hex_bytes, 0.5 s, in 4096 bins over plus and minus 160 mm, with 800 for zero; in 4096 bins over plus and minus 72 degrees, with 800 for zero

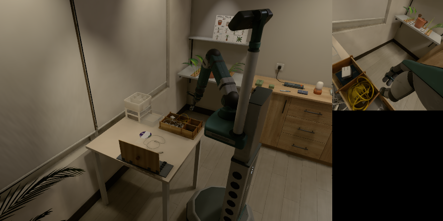R 218 994 1714, -33 92 -22, 24 30 92, 14, tips 16 35 123, 24 63 125, 6 63 124. Base. Camera 1151, 0 51 86, 100 0 0

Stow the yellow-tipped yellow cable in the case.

8218329EB7759C4913C907FD7A981680080F80980081080D800800800
